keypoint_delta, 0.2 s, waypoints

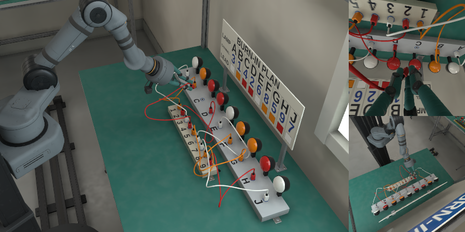R 41 968 1225, 66 68 33, -74 51 43, 17. Base. Camera 1945, -1 68 73, 100 2 0

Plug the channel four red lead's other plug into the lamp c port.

R529496532471530501479522478 B500500500
